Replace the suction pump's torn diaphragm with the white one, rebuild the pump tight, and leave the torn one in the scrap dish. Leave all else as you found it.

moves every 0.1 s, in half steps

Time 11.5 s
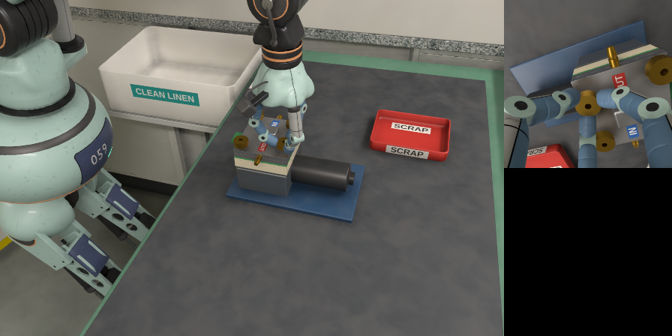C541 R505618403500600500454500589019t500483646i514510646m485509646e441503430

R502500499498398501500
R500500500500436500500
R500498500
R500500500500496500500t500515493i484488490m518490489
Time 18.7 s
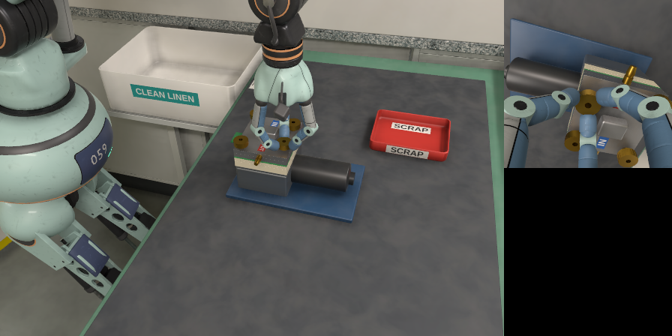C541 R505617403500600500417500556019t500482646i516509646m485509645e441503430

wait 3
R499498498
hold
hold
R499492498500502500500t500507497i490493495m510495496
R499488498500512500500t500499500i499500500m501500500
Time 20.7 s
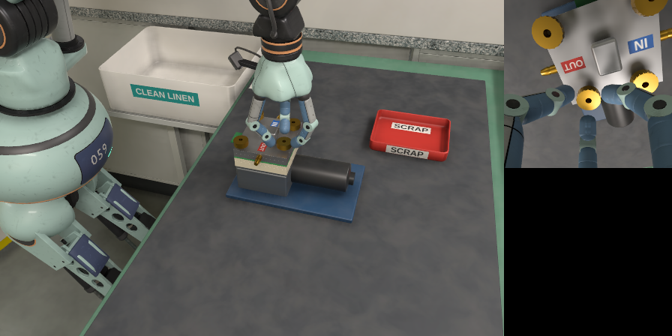C541 R505615403500600500596500530031t500476646i521512647m480511647e440502431

R500500500503612500500
R500500500501610502500
R500500500500610500500
R501500502500610500500
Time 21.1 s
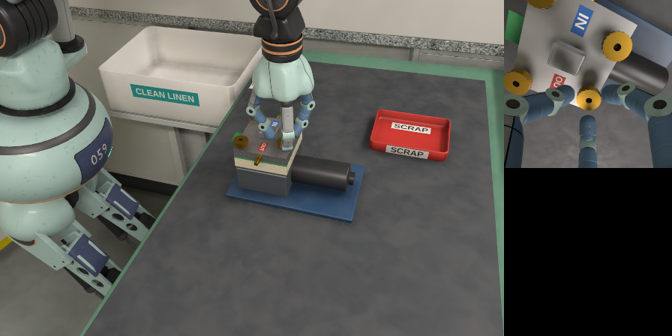C541 R505615403500600500586500449031t500476646i521512647m480511647e440502431

R500500500502612499500
R500500500502612499500
R500500500500610500500
R500500500500610500500
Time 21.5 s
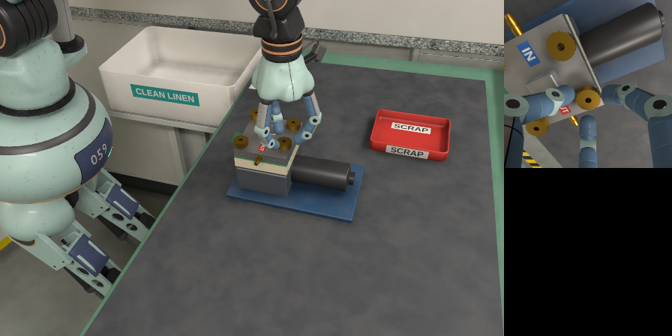C541 R505615403500600500529500404031t500476646i521512647m480511647e440502431

R500500500500610500500
R500500500500610500500
R500500500500610500500
R500502500502612499500
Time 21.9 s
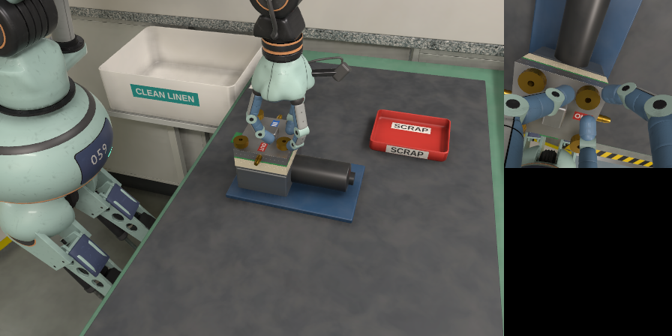C541 R505615403500600500440500420031t500476646i521512647m480511647e440502431

R500508500502610499500
R500514500500604500500
R500510500500562500500
R500504500500522500500
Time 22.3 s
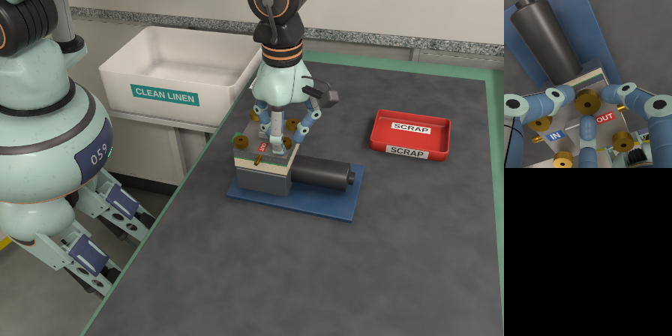C541 R505617403500600500403500477031t500476646i521512647m480512647e441503430

R500500500500504500500
hold
Rt500505500i496498500m504497500
R500500500500498500500
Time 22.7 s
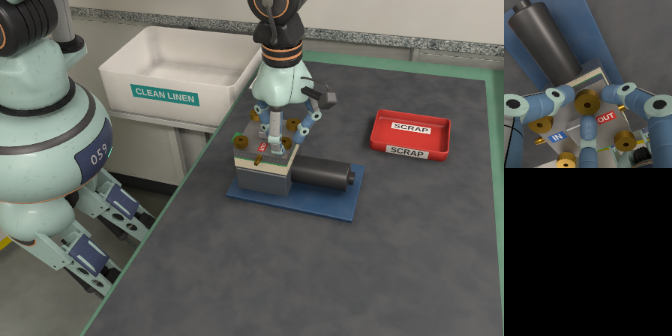C541 R505617403500600500402500478030t500477646i520512647m481512647e441503430

Rt500505500i496497500m504497500
R500500500500496500500i496497500m504497500
R500500500500488500500t500499500i496497500m501500500
R500500500500450500500t500504499i496498498m505497498
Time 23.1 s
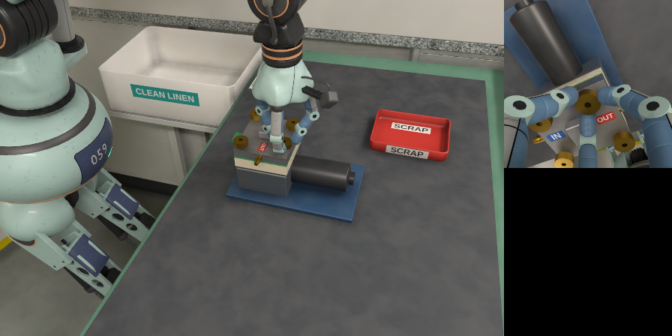C541 R505617403500600500404500474023t500480647i517510647m483509647e441503430

R500500500500410500500t500511495i488493493m513493493
R500500500500394500500t500516492i483489489m519490489
R500500500500390500500t500517492i482487488m520489488
R500500500499390498500t500516492
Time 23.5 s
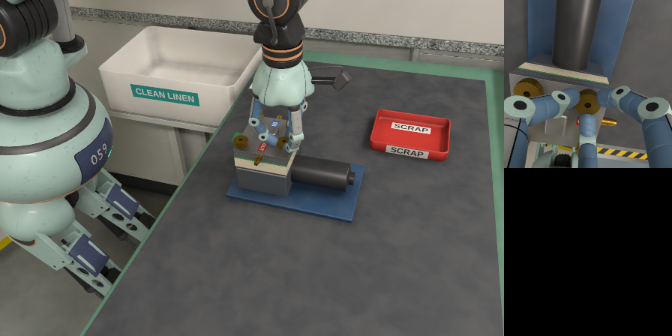C541 R505617403500600500447500415019t500482646i515510646m485508646e441503430

R500498500499390498500
R500498500498390501500
R500500500498390501500
R500500500500388500500
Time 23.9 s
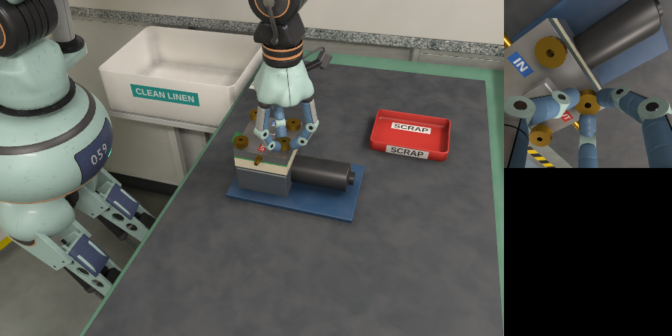C541 R505617403500600500527500404019t500482646i515510646m485508646e441503430

R500498500500388500500
R500500500500390500500
R500500500500390500500
R498498501498390501500
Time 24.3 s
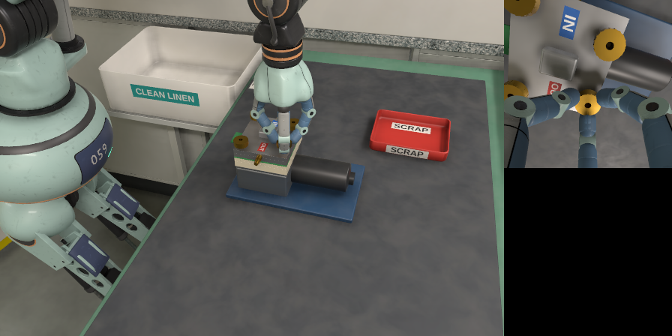C541 R505617403500600500585500447019t500482646i515510646m485508646e441503430

R498500501498390501500
R500500500500390500500
R500498500500390500500
R500500500500388500500t500515493i483486489m520490488
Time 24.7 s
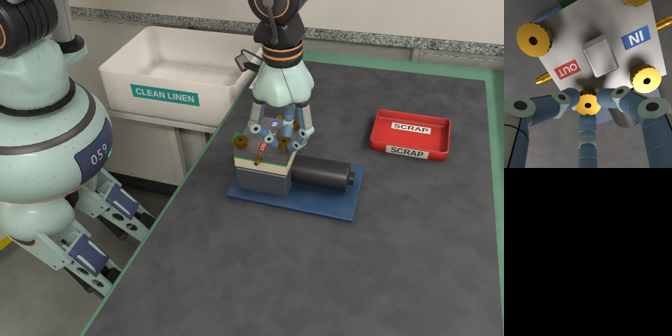C541 R505617403500600500593500536019t500482646i515510646m485508646e441503430

R500500500500390500500
R498500501500388500500
R497500500498388501500
R499500498497390500500
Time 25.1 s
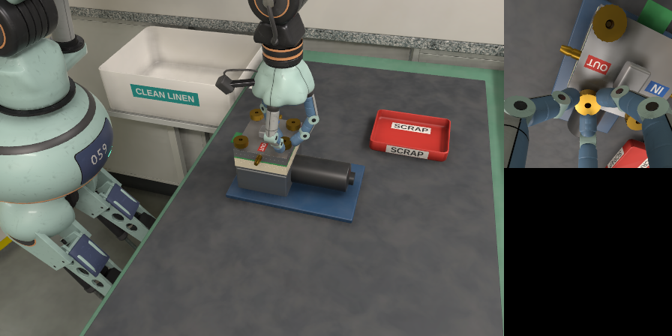C541 R505617403500600500535500594019t500482646i515509646m485509646e441503430

R500500500500390500500
R499498498500390500500
R499500498500390500500
R499500498500390500500
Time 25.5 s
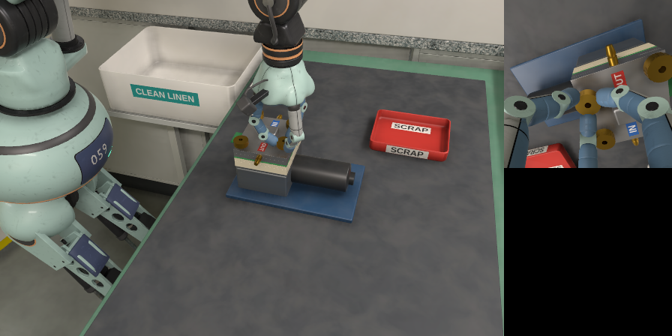C541 R505617403500600500464500593019t500482646i515509646m485509646e441503430

R499500498500396500500
R499500498499434498500
hold
hold
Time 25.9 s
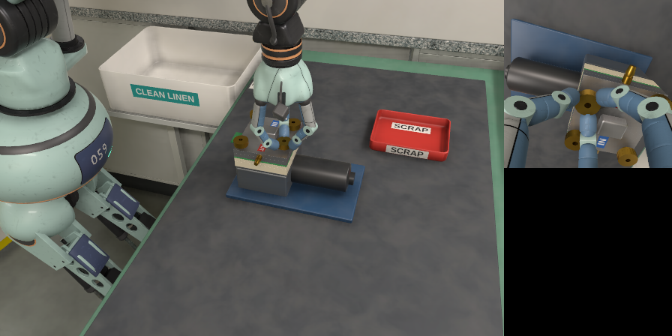C541 R505617403500600500418500557019t500482646i515509646m485509646e441503430

hold
R500494500t500508497i491493495m510494495
R500490500500512500500t500499500i499500500m501500500
R499488498500550500500t500498500i502501500m498501500
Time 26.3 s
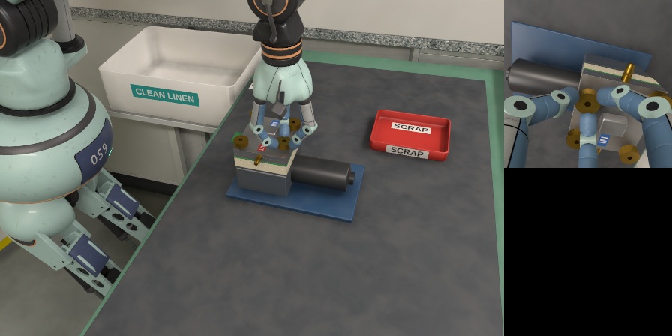C541 R505616403500600500423500563022t500481647i516509647m484510647e441502430

R499488498500590500500t500496499i503502499m497502499
R500494500500608500500m497501499
R501500502501610502500t500498500i503502500m497502500
R501500502501610502500t500499501m497501501
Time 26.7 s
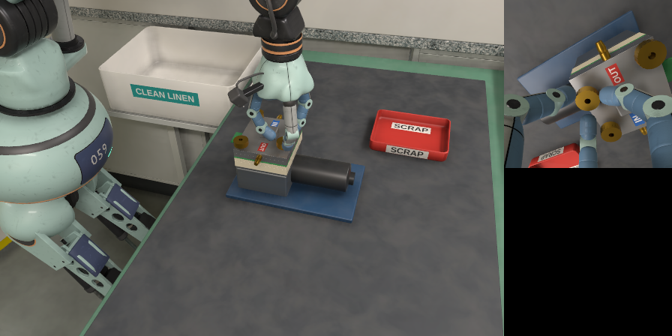C541 R505615403500600500491500600028t500478646i519511646m481511646e440502431

R500500500500612500500
R500500500500612500500t500499500
R500500500502612499500i501500501
R500500500502612499500
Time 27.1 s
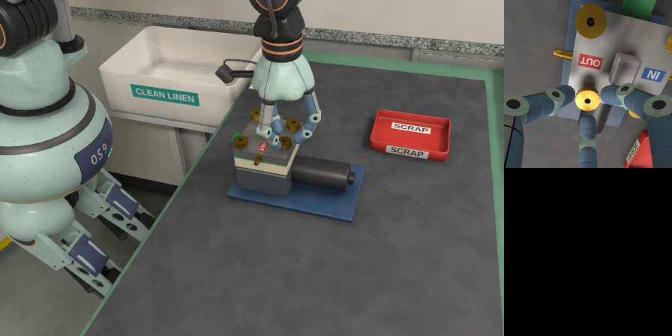C541 R505615403500600500568500573030t500477646i520512646m480511647e440502431

R499500498500610500500
R500500500500610500500
R500500500500610500500
R500500500502610499500
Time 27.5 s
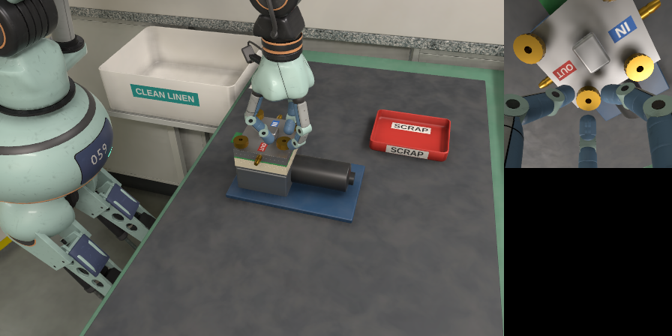C541 R505615403500600500600500499030t500476646i520511647m480511647e440502431

R500500500502612499500
R500500500502612499500
R500500500500610500500
R500500500501610502500
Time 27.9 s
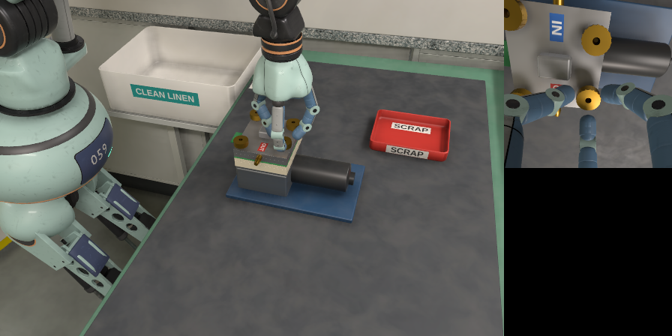C541 R505615403500600500565500424030t500476646i520511647m480511647e440502431

R500500500502612499500
R500500500502610499500
R500500500500610500500
R500502500500610500500
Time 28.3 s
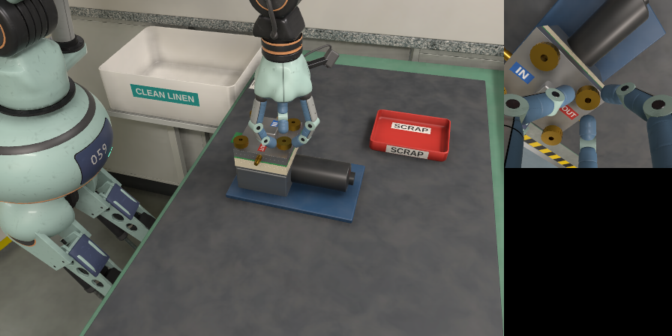C541 R505615403500600500488500401030t500476646i520511647m480511647e440502431

R500500500500610500500
R500500500500610500500
R500502500502608499500
R500508500502612499500
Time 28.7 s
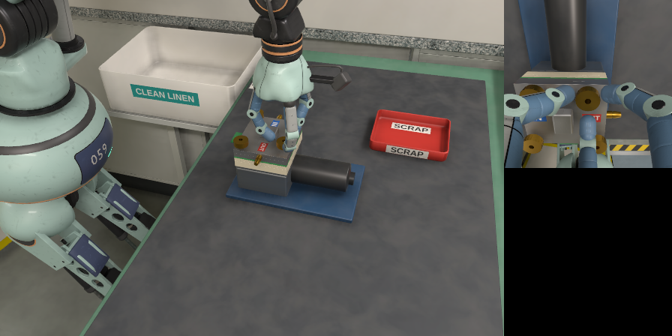C541 R505615403500600500418500443030t500476646i520511647m480511647e440502431

R500512500500604500500
R500510500500564500500
hold
hold
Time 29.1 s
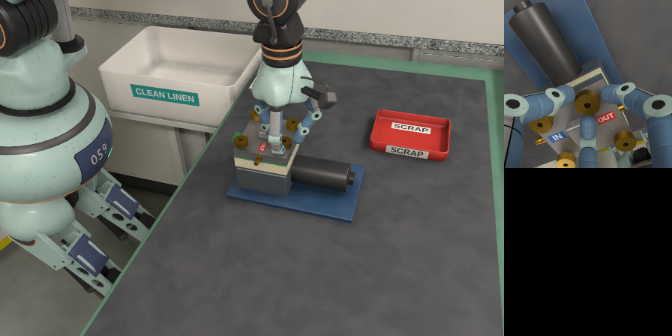C541 R505617403500600500402500478030t500476646i520511647m480512647e441503430

hold
Rt500504500i495497500m504497500
R500500500500498500500
R500500500500496500500t500504500i495497500m505497500
R500500500500488500500t500504501i495497500m505497500
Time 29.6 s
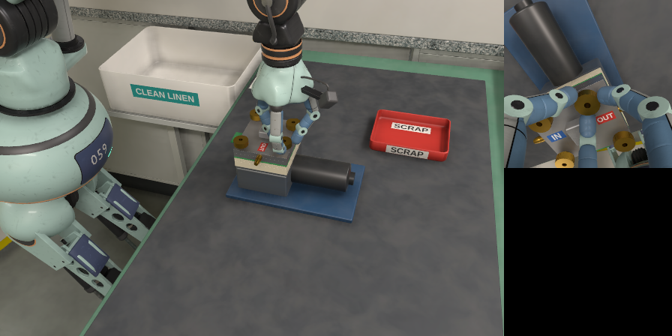C541 R505617403500600500403500477023t500480647i517509647m483510647e441503430

R500500500500450500500t500503498i494497497m506497497
R500500500500412500500t500509495i487493492m513493492
R500502500498394501500t500515492i481488487m520490487
R501500502498390501500i481487488m520491488
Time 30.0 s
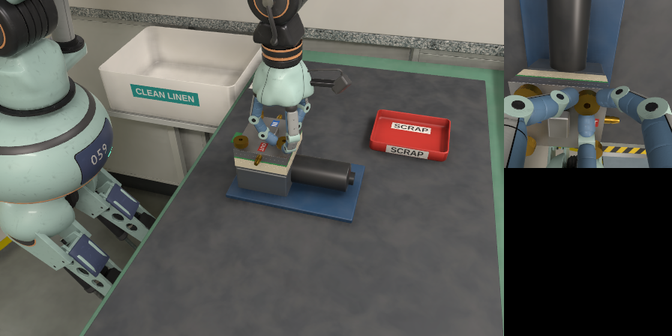C541 R505617403500600500438500422019t500482646i514509646m484507646e441503430

R501498502500388500500
R500498500500388500500i482487488
R500498500500390500500
R500498500500390500500t500514493
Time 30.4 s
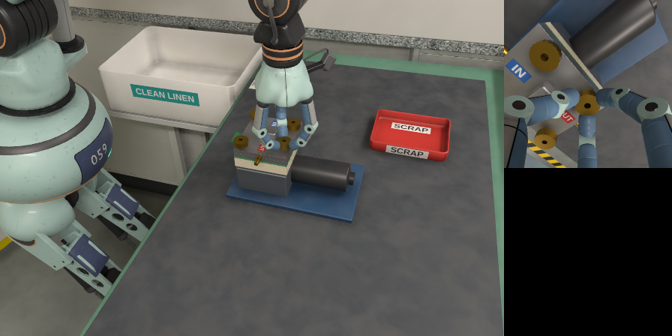C541 R505617403500600500506500400019t500482646i515509646m485508646e441503430

R498498501500390500500
R498498501500388500500
R498498501500388500500
R498498501500388500500
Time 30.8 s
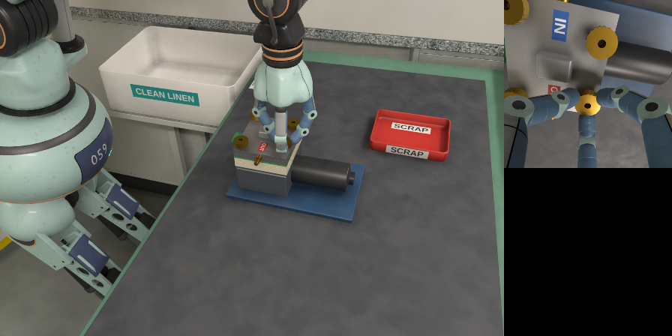C541 R505617403500600500584500446019t500482645i515509646m485508646e441503430

R498500501498390501500
R498500501498388501500
R498498501500392500500i482486488m520492489
R499498498500390500500
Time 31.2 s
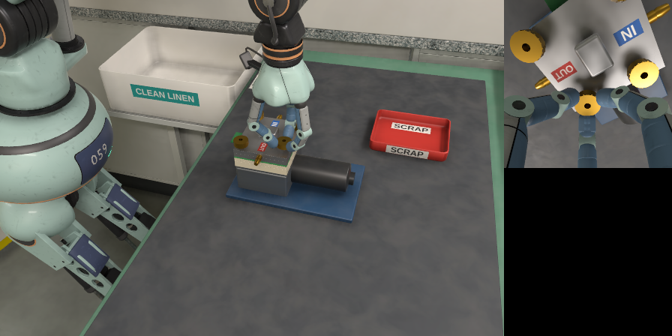C541 R506617403500600500599500516019t500482645i515509646m485508646e441503430

R499500498500388500500
R498500501498390501500
R497498500497390500500
R499498498500390500500
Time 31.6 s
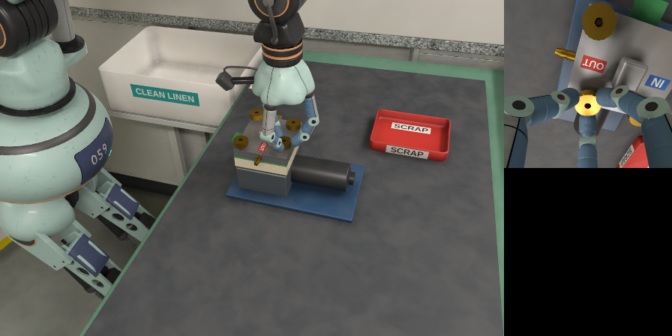C541 R505617403500600500545500589019t500482645i515509646m485508646e441503430

R499500498500390500500
R499500498500390500500
R499498498498388501500
R499500498497390500500
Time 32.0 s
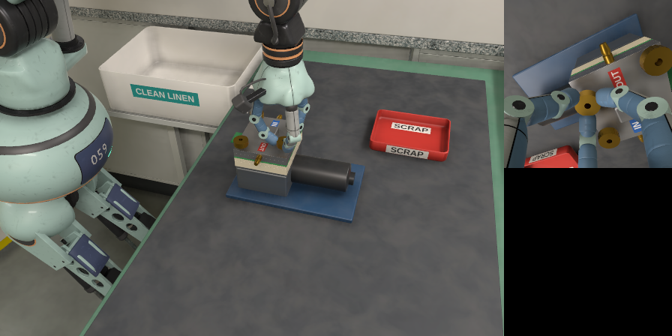C541 R505617403500600500474500597019t500482645i515509646m485508646e441503430

R500500500499388498500
R499498498500396500500
R499500498500436500500
R500500500500478500500
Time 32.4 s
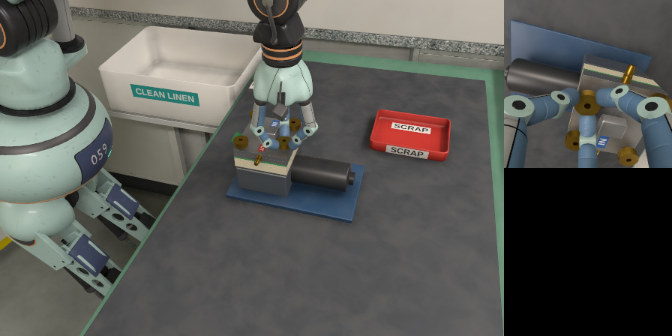C541 R505617403500600500418500558019t500482645i515509646m485508646e441503430

hold
hold
R500494500500502500500t500507497i491493495m510496495
R500490500500512500500t500499500i499500500m501500500
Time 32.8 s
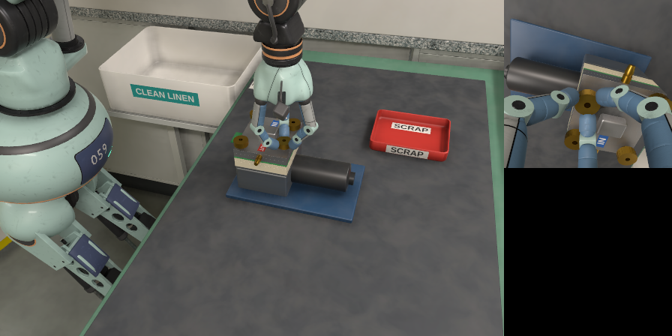C541 R505617403500600500418500558020t500481646i516509646m485509646e441503430

R502488499500550500500t500498500i502501500m498501500
R499488498500590500500t500497500i502502500m497501500
R499494498500608500500
R500500500500610500500t500499500i503502500m497502500
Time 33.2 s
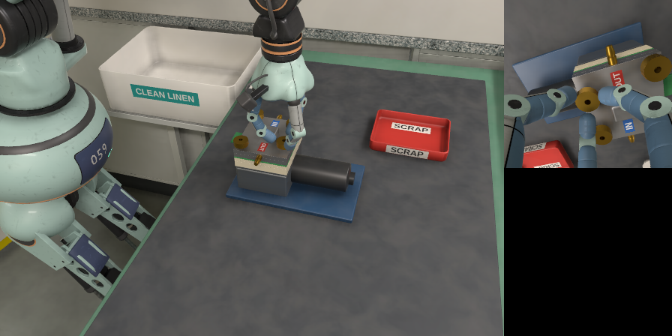C541 R505615403500600500461500592025t500478646i517510647m482510646e440502431

R501500502500610500500t500499500
R500500500502612499500
R500500500502610499500t500499501m499501500
R500500500500612500500t500499501
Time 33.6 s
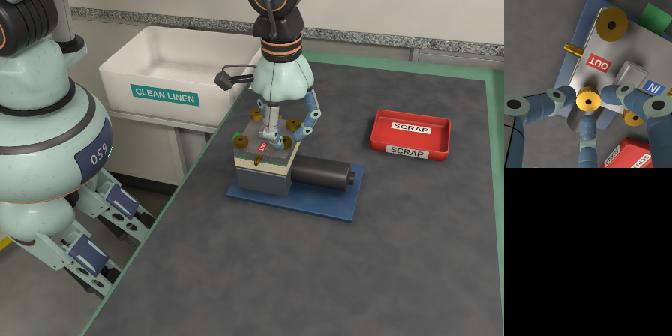C541 R505615403500600500552500586029t500477646i520512647m480511646e440502431

R500500500500612500500
R500500500502610499500
R500500500503610500500
R500500500501610502500
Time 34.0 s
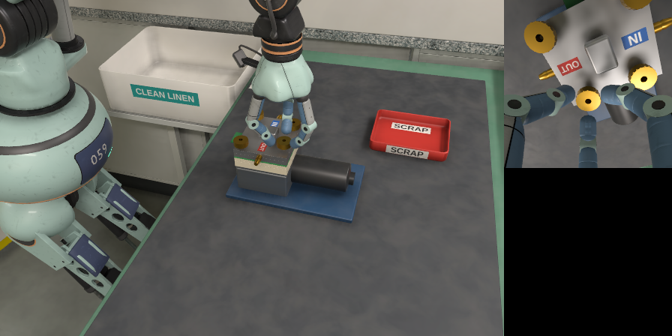C541 R505615403500600500598500519030t500477647i520512647m480512646e440502431

R500500500500610500500
R500500500500610500500
R500500500502612499500
R500500500502612499500
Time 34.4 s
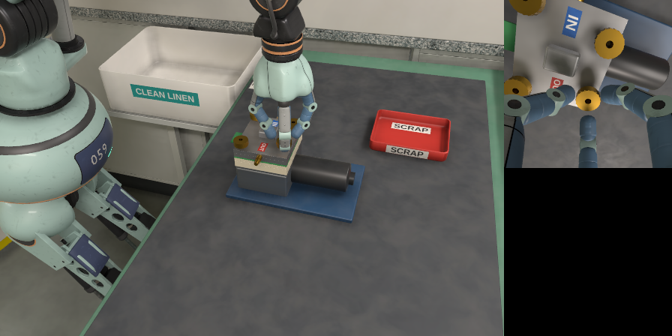C541 R505615403500600500579500439030t500477647i520512647m480512646e440502431

R500500500500610500500
R500500500500608500500
R500500500500610500500
R500500500502612499500
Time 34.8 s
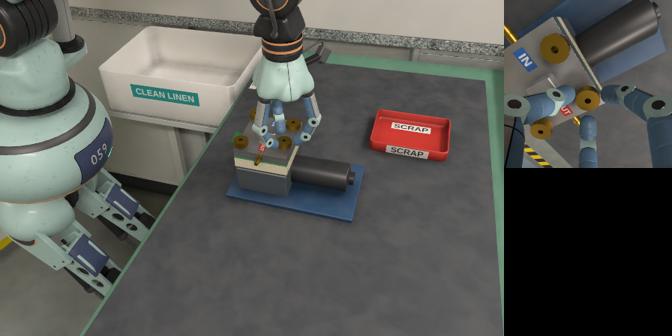C541 R505615403500600500508500400030t500477647i520512647m480512646e440502431

R500500500502612499500
R500500500500608500500
R500500500500610500500
R500502500500612500500
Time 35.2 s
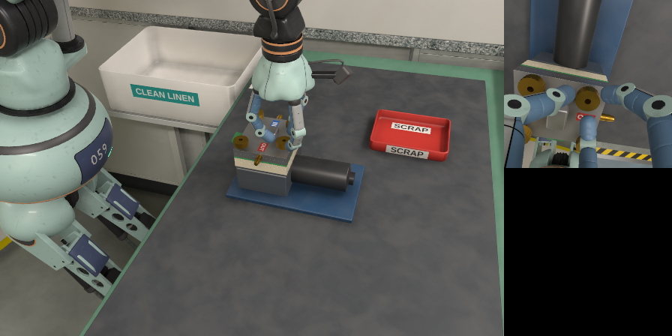C541 R505615403500600500432500427030t500477647i520512647m480512646e440502431

R500508500500610500500
R500514500502604499500
R500510500502562499500
R500504500500522500500
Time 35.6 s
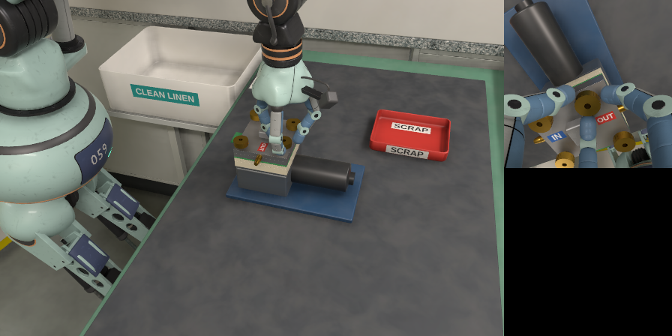C541 R505617403500600500403500478030t500477647i520512647m480512646e441503430

hold
R500500500500500500500
Rt500506500i496497500m503498500
hold
R498500501500498500500t500506500i496497500m503498500
